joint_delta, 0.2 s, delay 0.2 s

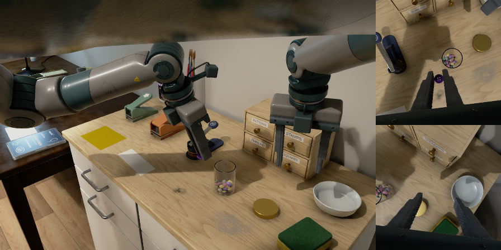R joints 84 12 -116 65 89 -55 -147, 749 -64 958, 17 4 -98, 41 -91 3, 73. L joints 35 23 -45 102 -149 94 32, 637 131 948, 32 -8 -94, -26 -97 -1, 20. Torso joints 906. Camera 190 -324 1371, 58 66 -48, 74 -67 -3

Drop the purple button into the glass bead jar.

R501501500503499500502500 L538445466411486464510480
